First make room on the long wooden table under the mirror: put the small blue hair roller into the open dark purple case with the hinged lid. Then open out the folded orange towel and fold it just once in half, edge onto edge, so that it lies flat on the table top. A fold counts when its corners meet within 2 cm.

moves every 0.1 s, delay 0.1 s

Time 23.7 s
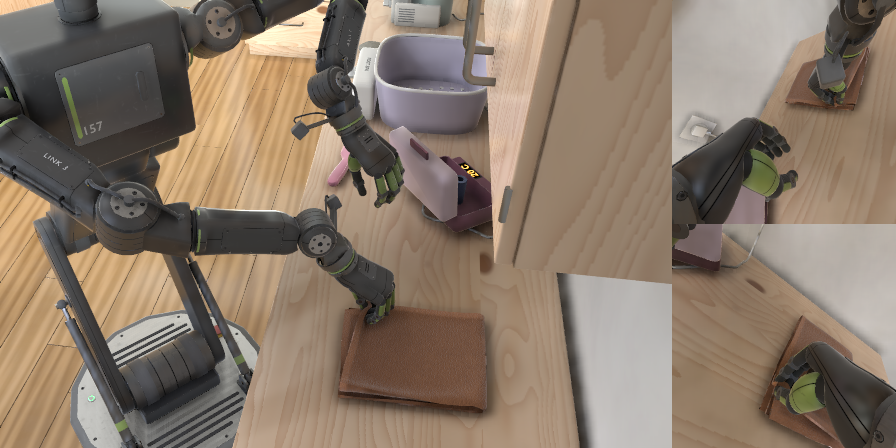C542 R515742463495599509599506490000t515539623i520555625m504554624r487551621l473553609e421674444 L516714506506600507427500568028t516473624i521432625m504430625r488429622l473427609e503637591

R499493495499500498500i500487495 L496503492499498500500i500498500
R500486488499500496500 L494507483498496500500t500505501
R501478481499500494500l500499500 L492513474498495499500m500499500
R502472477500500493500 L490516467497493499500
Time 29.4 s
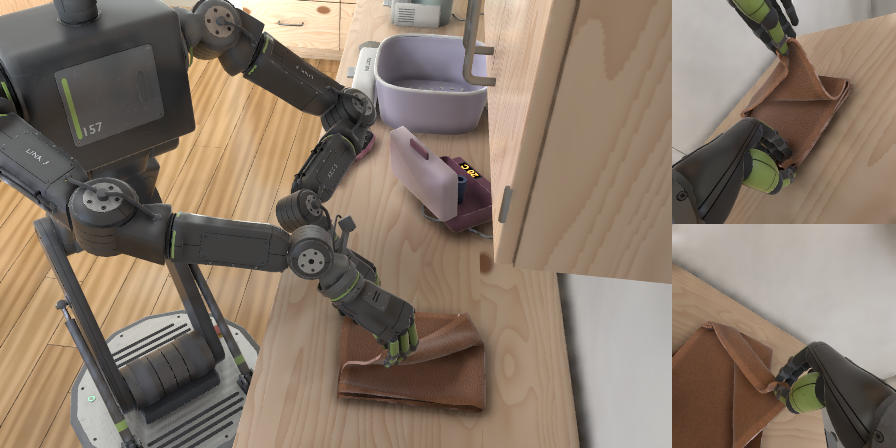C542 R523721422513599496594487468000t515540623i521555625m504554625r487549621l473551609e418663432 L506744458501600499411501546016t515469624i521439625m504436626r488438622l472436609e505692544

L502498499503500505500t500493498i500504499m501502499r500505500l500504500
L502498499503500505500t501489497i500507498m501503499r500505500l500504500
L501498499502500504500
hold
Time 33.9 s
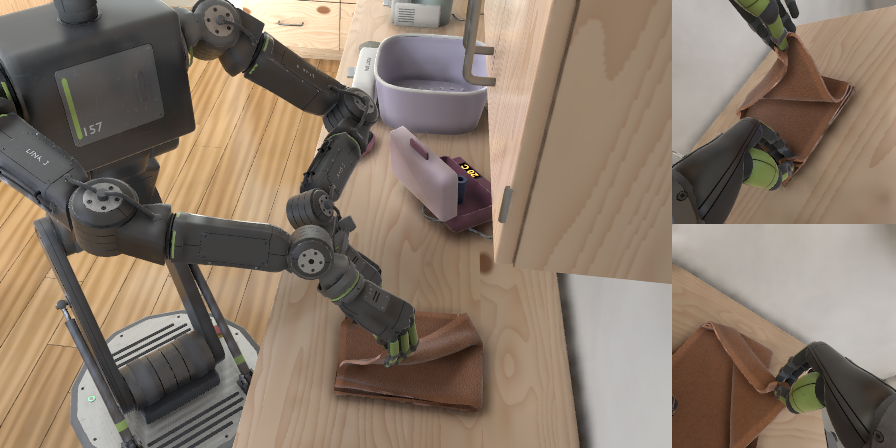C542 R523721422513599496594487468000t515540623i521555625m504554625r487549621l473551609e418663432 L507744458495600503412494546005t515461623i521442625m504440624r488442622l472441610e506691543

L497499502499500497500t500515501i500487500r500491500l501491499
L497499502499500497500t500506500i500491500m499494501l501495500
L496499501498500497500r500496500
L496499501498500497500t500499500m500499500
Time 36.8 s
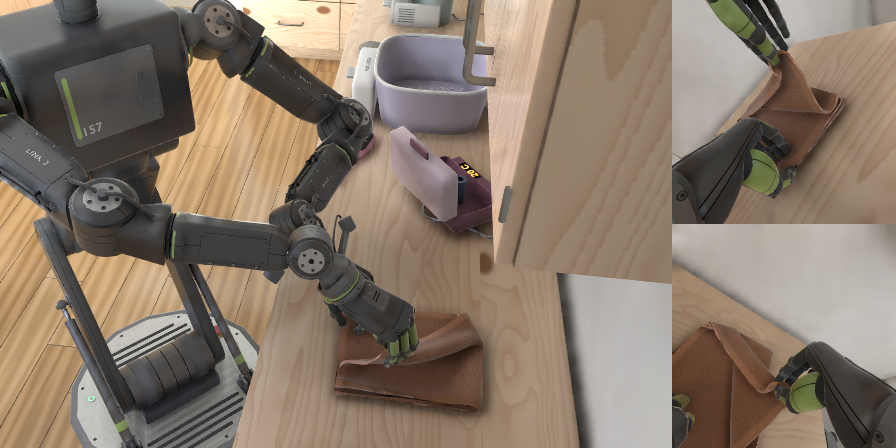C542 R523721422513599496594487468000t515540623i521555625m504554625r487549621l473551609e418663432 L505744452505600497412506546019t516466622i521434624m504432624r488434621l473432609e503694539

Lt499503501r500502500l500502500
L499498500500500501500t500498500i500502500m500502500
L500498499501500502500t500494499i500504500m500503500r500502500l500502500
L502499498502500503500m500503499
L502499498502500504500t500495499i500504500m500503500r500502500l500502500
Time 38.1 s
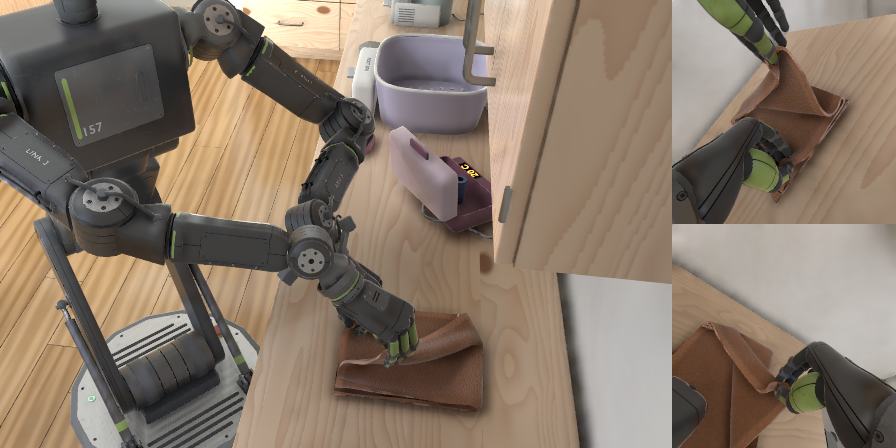C542 R523721422513599496594487468000t515540623i521555625m504554625r487549621l473551609e418663432 L507744451495600503412494546007t516461622i521440624m504439624r488441621l472439609e504693536

Lt500496499i500503499r500501500l500501500
Lt500495498i500504499m500502499r500502500l500502500
Lt501490497i500506498m500504499
Lt501485494i499509497m500505498
hold
Lt501485494i499510497m500504499r500501500l500501500
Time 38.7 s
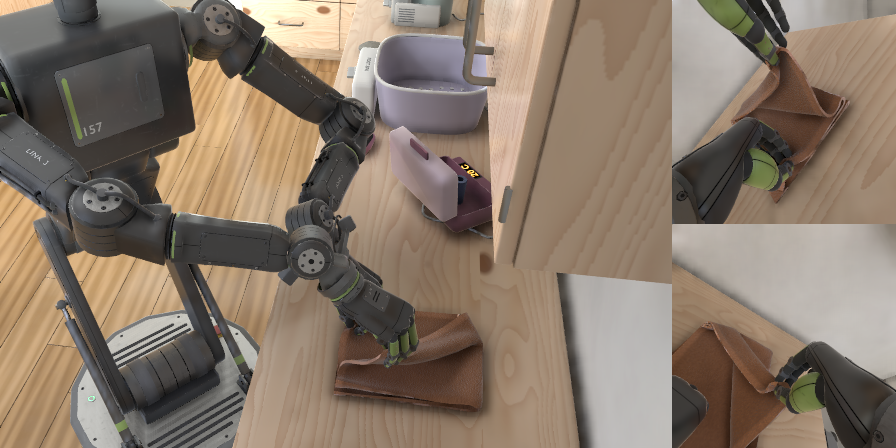C542 R523721422513599496594487468000t515540623i521555625m504554625r487549621l473551609e418663432 L507744451495600503412494546003t516459622i521441624m504442624r488444621l472442609e504693536

L499497501
L499491502499500499500m501504499r500501500e504495501
L500484503499500498500t502485493i500511496m501505498r500502500l500501500
L500479503499500497500
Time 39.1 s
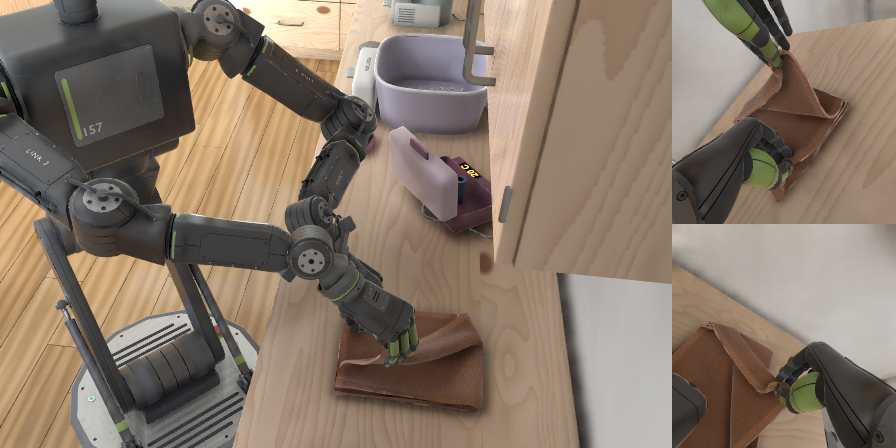C542 R523721422513599496594487468000t515540623i521555625m504554625r487549621l473551609e418663432 L507742451496600502411495546002t516459622i520441625m504442624r488445621l472443609e505692537

L501478503498500497500
L500481502l501501500
L499486502499500498500
L499493501
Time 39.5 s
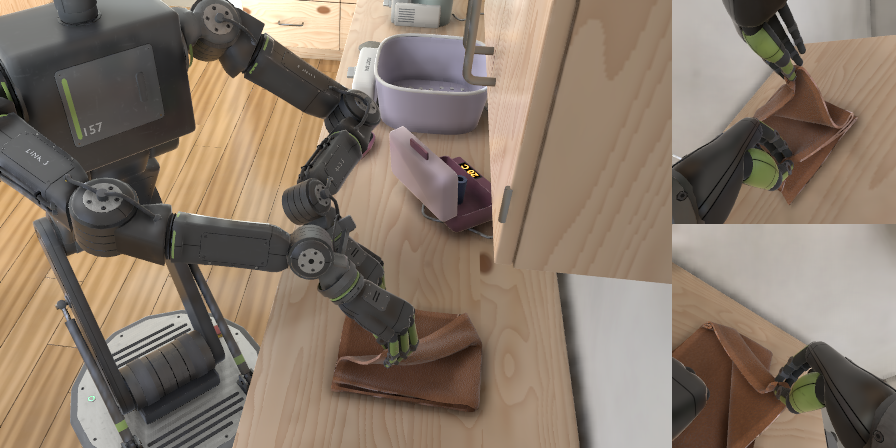C542 R523721422513599496594487468000t515540623i521555625m504554625r487549621l473551609e418663432 L508734452499600500411499546002t516458622i521441625m504443624r488446621l472444609e507689538

hold
hold
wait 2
R497488496499502498500 L498507499501500502500
R496477490498503495500 L497516497502500503500
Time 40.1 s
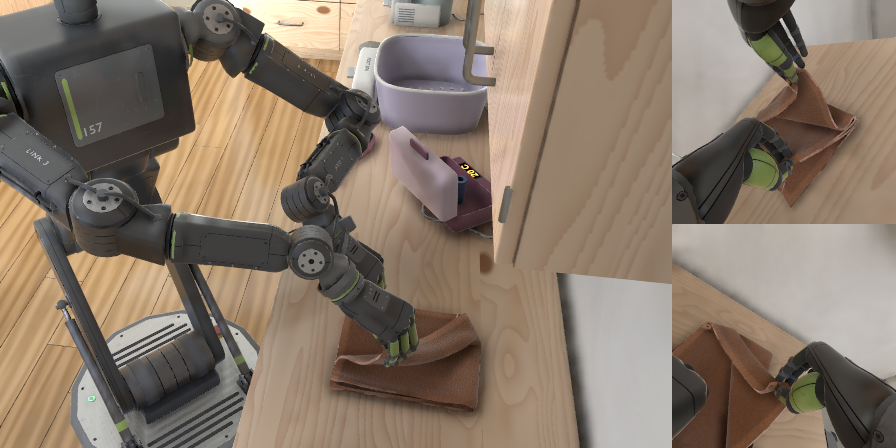C542 R523721422513599496594487468000t515540623i521555625m504554625r487549621l473551609e418663432 L508733452500600500411500546002t516458622i521441625m504443624r488446621l473444609e507689538

R494468483497505493500 L496520496502500503500
R493464481497506492500 L496519496502500503500
R494461481496506492500 L497514498
R495461481496506492500 L498509500t501484494
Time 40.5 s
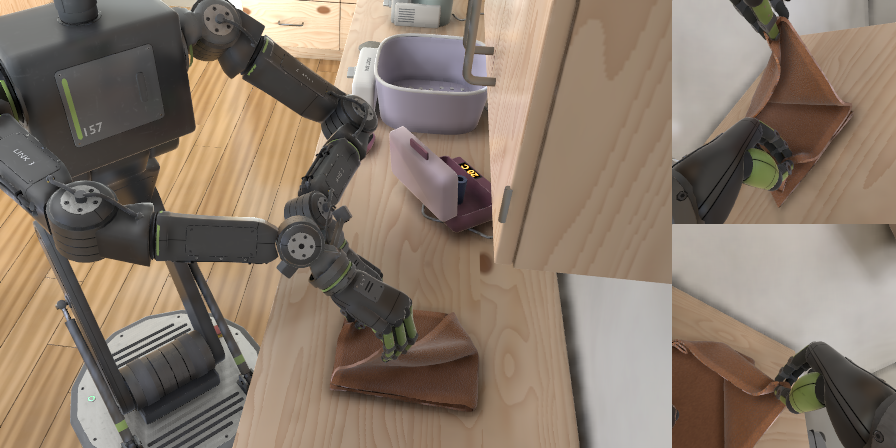C542 R522709415521597491590477463000t515540623i521555625m504554625r487549621l473551609e413658424 L507741451495600503411495546002t516459622i521441625m504443624r488446621l473444609e505692536

R495461482496506492500 L499504501500500500500
R494462482496506492500
R495469485497504493500 Lm500505498
R496478488498503495500 Li500512496l500501500
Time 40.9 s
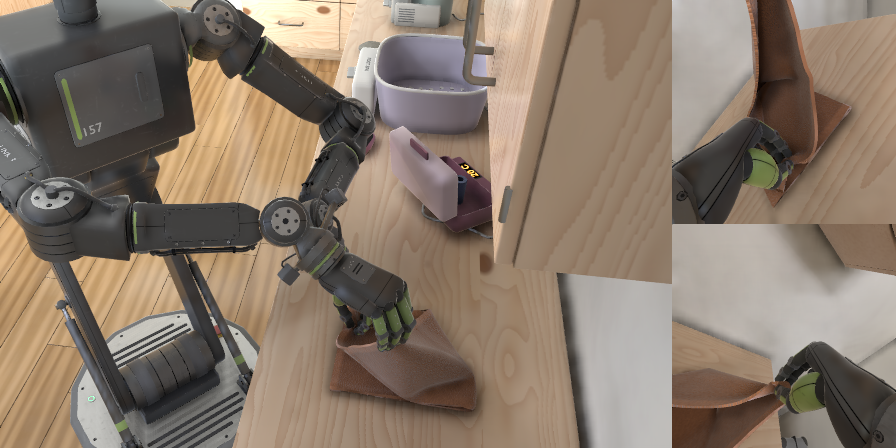C542 R521692407532593483583464457000t515540623i521555626m504554625r487549621l473551609e408651418 L507744451495600503412494546002t516458622i521441625m504443624r488446621l473444609e504693536

R497487494499502497500
Lt501484493m500506498r500501500
Li499512496
R499499500 Lt501483493
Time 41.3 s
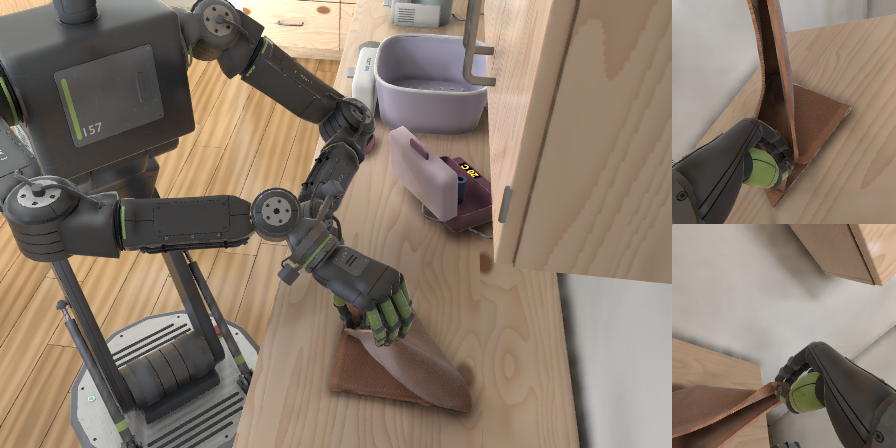C542 R521687404536591480579459455000t515540623i521555626m504554625r487549621l473551609e406649416 L507744451495600503412494546001t516458623i522441625m504443624r488446621l473445609e504693536

hold
Li499512496
Lr500501500l500501500
Lm500506498
hold
Li499513496
Lt501482492
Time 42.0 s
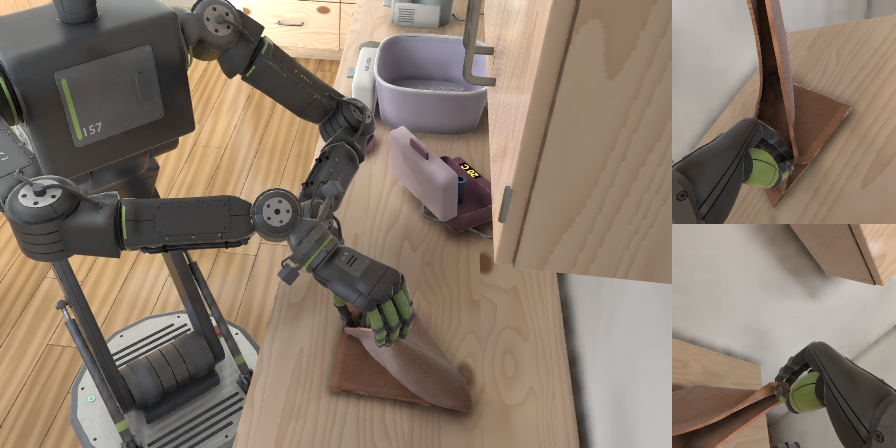C542 R521687404536591480579459455000t515540623i521555626m504554625r487549621l473551609e407650416 L507744451495600503412494546001t516459623i521442626m504445625r488448621l473446609e504693536

hold
Lt501481492i499513495r500501500l500501500
Lt501483493i499512496r500500501l499500500
L498499501t500494497i499504498m500498499r500494501l499494500
L497499501500500499500t499509500i500493499m500490500r500489500l500490500
L497498501499500498500t499517501i500488499m500487500r500485500l500485500
L497498501t499519502i500488500m501487501r500490499
L497498501499500499500t500512501i500490500m500493500r500491500l501491500
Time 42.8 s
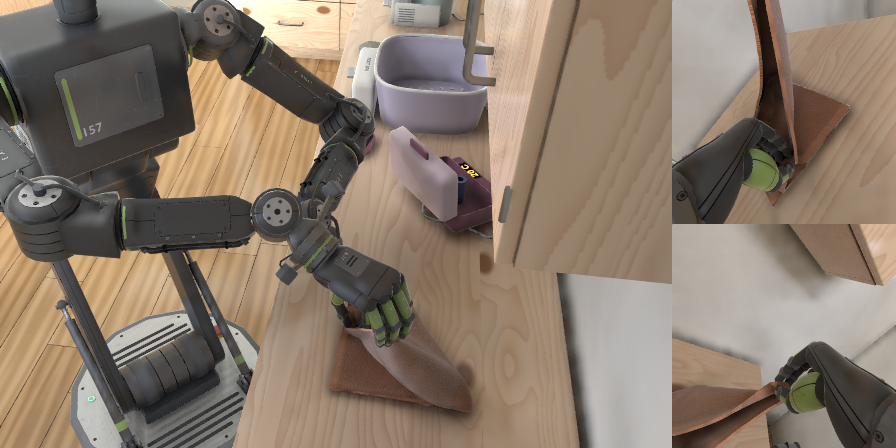C542 R521687404536591480579459455000t515540623i521555626m504554625r487549621l473551609e407650416 L507744451496600503411495546014t515465623i521437625m504437625r488439622l472437610e504693537

L497498501t500504500m500497500
L497498501500500498500i500498500l500497500
L497498501i500501500
Li500502500e502497500
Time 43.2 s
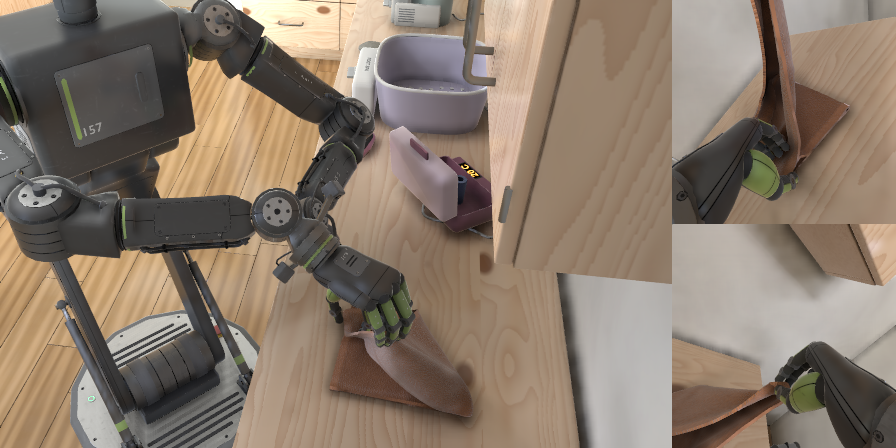C542 R521687404536591480579459455000t515540623i521555626m504554625r487549621l473551609e407650416 L506743452498600502411497546033t515477624i521428625m504430625r488430622l473428610e504693537

hold
L499498500499500500500
L499499500
hold
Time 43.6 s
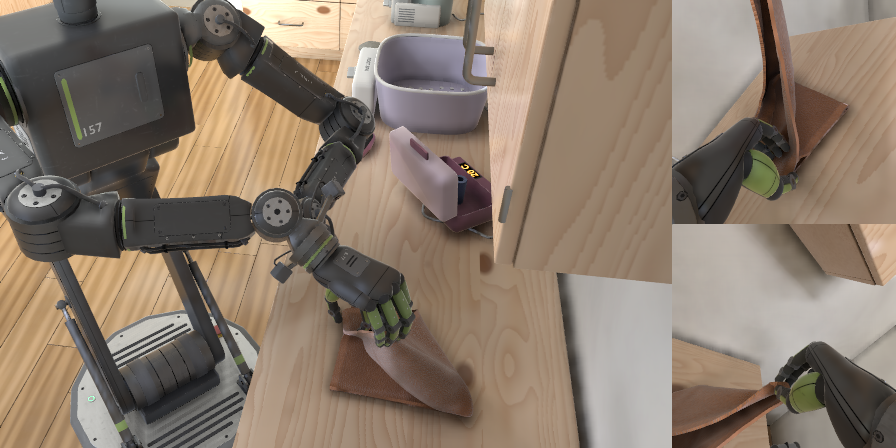C542 R521687403536591480579459455000t515540623i521555626m504554625r487549621l473551609e407650416 L506743452498600501411498546032t515477624i521429625m504430625r488430622l472428609e504693537

hold
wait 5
R498496499 L499496503
R499493497 L499495505
R500489495 L500495505
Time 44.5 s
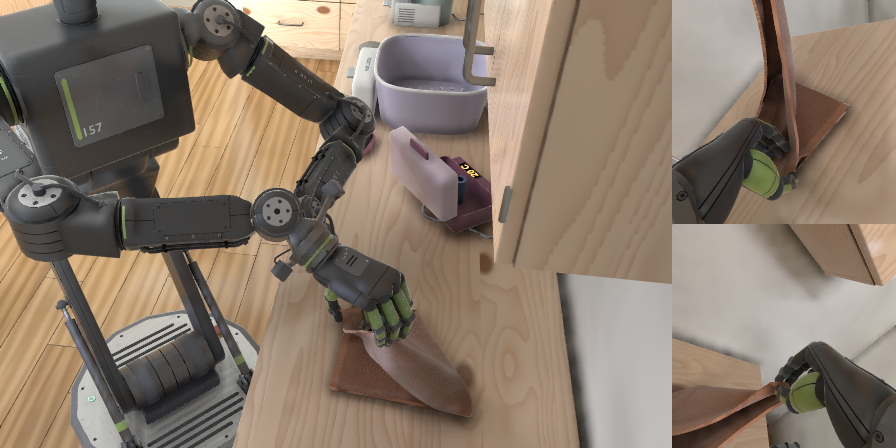C542 R521686403536591480579459455000t515540623i521555626m504554625r487549621l473551609e407649416 L506742452498600501411498546032t515477624i521430625m504430625r488430622l472428609e504693538

R500487494 L500495505
R500486492 Lt500495499i500501500m500501500r500504500l500504500
R500487492 L499497502t501488498i500504500m500502500
R500491496 Lt501482496i500508499m500504499
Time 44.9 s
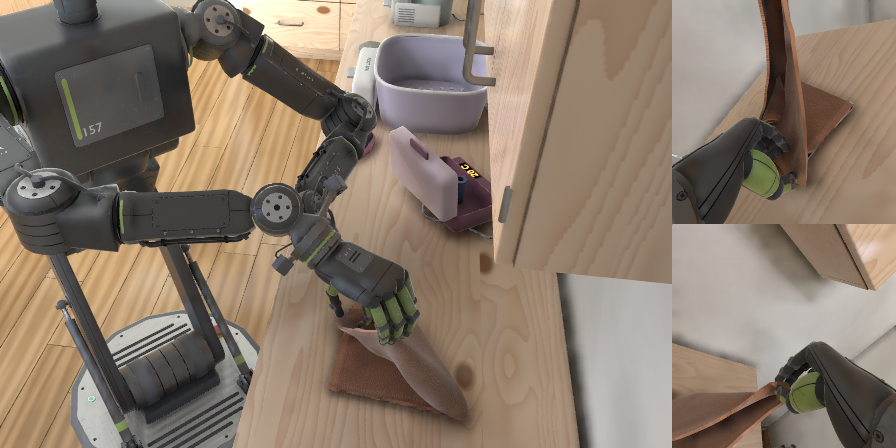C542 R522681400535591480579459455000t515540623i521555626m504554625r487549621l473551609e407647417 L506741454498600501411498546030t515475624i521430625m504430625r488432622l472430610e505692539

R499495499 Lt501487497m500504499r500502500l501502500
Lt499510502i500497501m500498501r500496500l501496500
Lm500497501
hold
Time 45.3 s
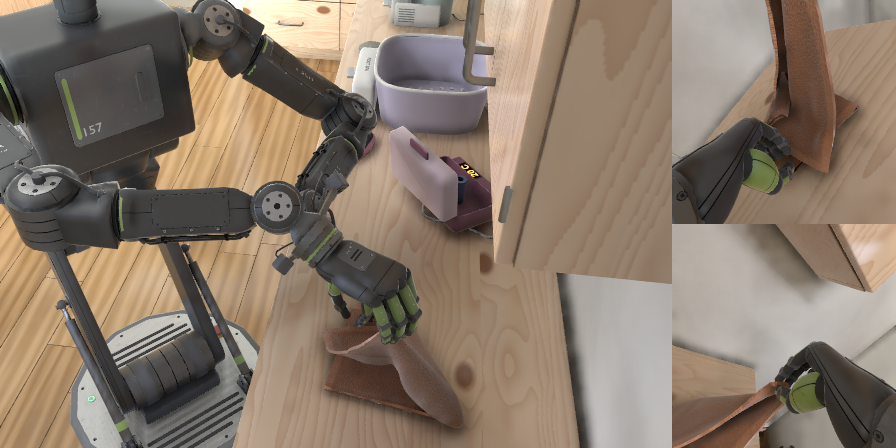C542 R522680399535591480579459455000t515540623i521555626m504554625r487549621l473551609e408646417 L506741454498600501411498546019t516467623i521434625m504432625r488432622l473430610e505692540

hold
hold
hold
hold
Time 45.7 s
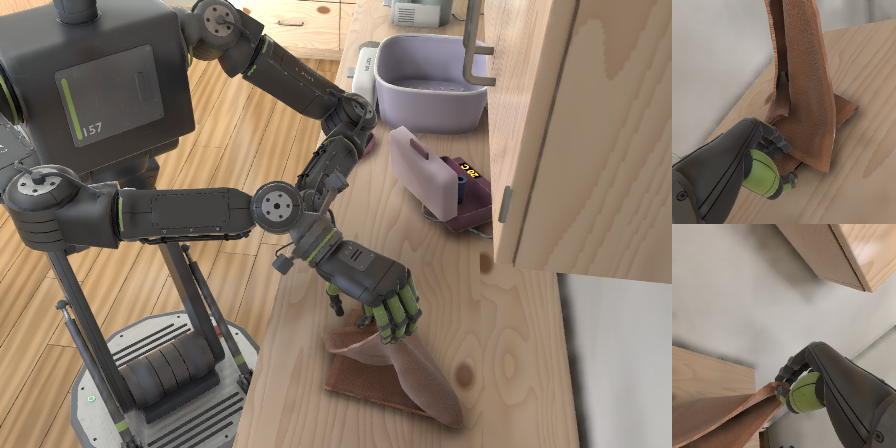C542 R522680399536591480579459455000t515540623i521555626m504554625r487549621l473551609e408646417 L506741454498600501411498546031t515476624i521430626m504430625r488430622l473428610e505692540

hold
hold
hold
hold
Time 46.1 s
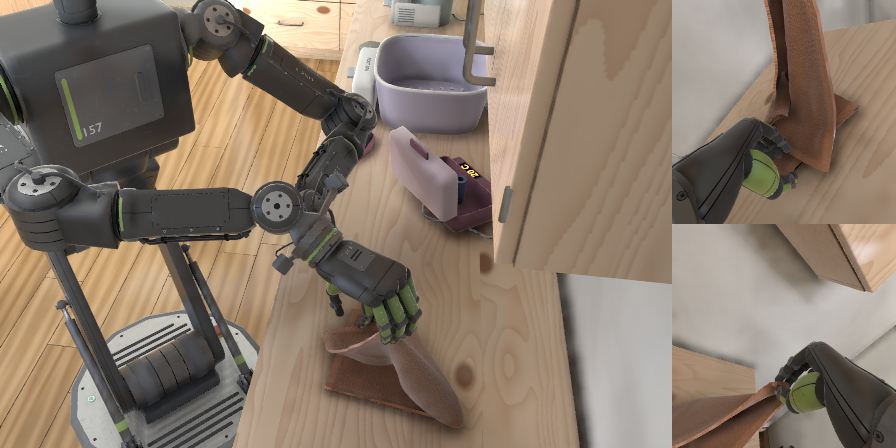C542 R522680399535591480579459455000t515540623i521555626m504554625r487549621l473551609e408646417 L506741454498600501411498546031t515476624i521430626m504430625r488430622l473428610e505692540

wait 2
L495491498500499499500
L491485495500497498500
L489488493499492496500
L489495492498488493500
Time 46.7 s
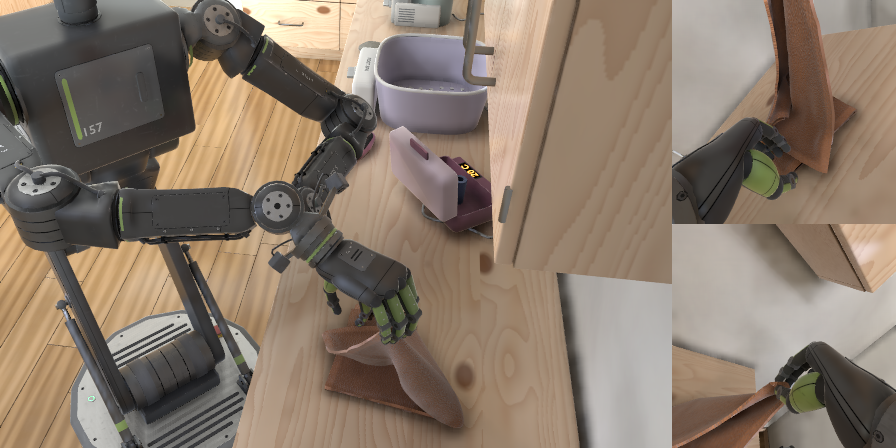C542 R522680399535591480579459455000t515540623i521555626m504554625r487549621l473551609e408646417 L505738453499600501410499545031t515476624i521430626m504430625r488430622l473428610e505692537

L488499491498486492500e488509475
L489500491498486492500
L490499491498486492500
L489500492498486492500
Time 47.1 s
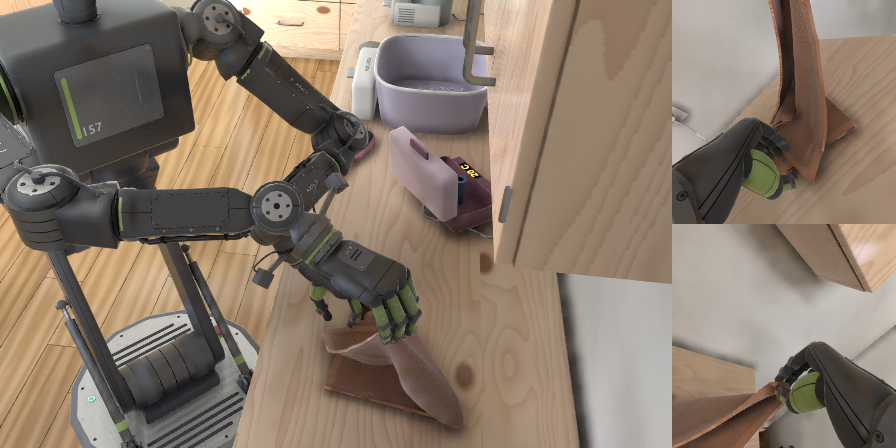C542 R522680399536591480579459455000t515540623i521555626m504554625r487549621l473551609e408645417 L501737449510599499404510526031t515476624i521430626m504430625r488430622l473428610e500696528

L489501492498486493500
L490504492499488493500
L493509495499492495500
L497512498
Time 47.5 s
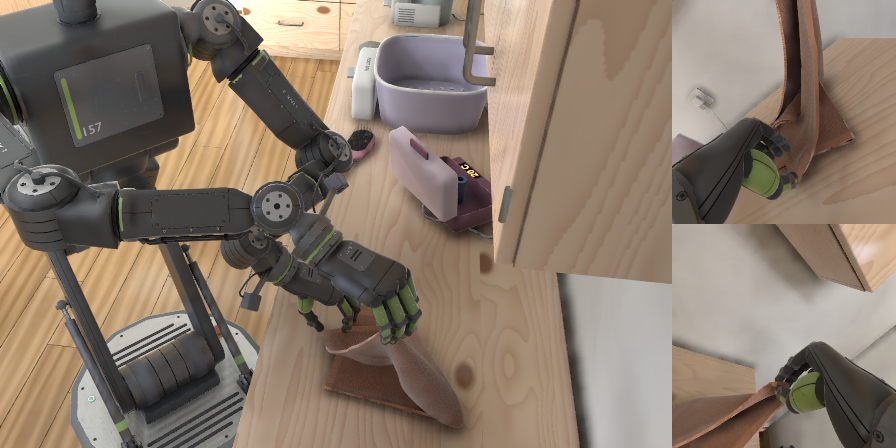C542 R522680399535591480579459455000t515540623i521555626m504554625r487549621l473551609e408646417 L497738445521598500402521506031t515476624i521430626m504430625r488430622l473428610e492700517

L499508500
hold
hold
hold
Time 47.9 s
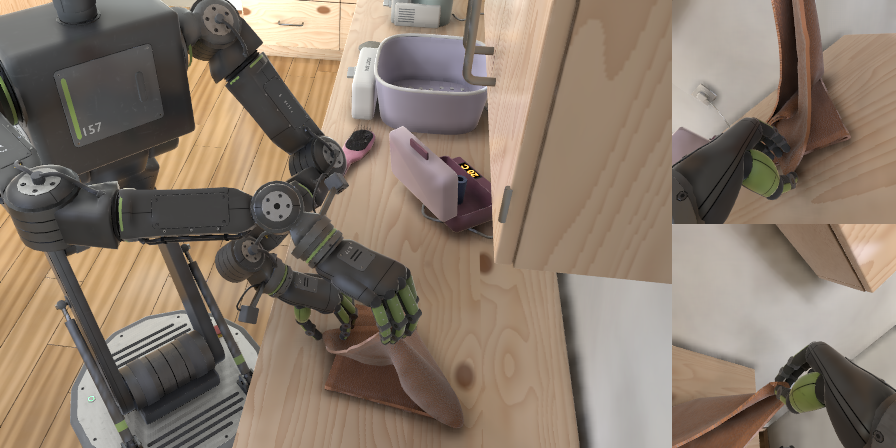C542 R522680399535591480579459455000t515540623i521555626m504554625r487549621l473551609e408646417 L497742445523597499403523503031t515476624i521430626m504430625r488430622l473428610e490702517

hold
L497500502
L496501503
R498499501 L497502502
L498503501
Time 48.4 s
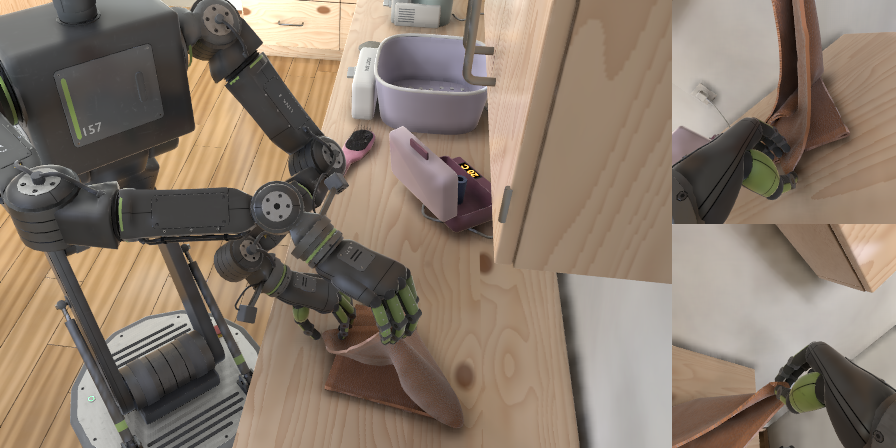C542 R522680399536591480579459455000t515540623i521555626m504554625r487549621l473551609e408646417 L496743445522597499403522503031t515476624i521430626m504430625r488430622l473428610e490702517

L498504500
L499504500
L499502500
hold
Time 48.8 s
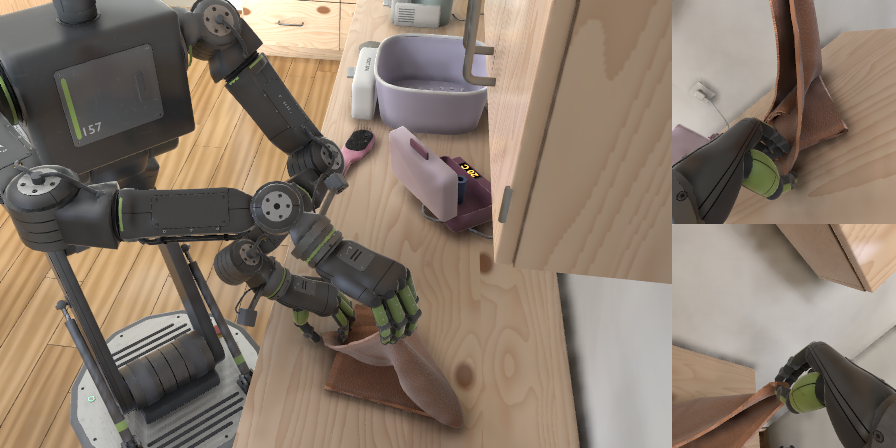C542 R522680399536591480579459455000t515540623i521555626m504554625r487549621l473551609e408646417 L496745445522597500403522503031t515476624i521430626m504430625r488430622l473428610e489703517

hold
L500498500500500501500t500495500i500506500m500505500r500505500l500504500
L501498500500500503500
L503498500500500504500t500495500i500506500m500505500r500505500l500504500
L503498501500500505500t500496500i500506500m500505500r500506500l500505500
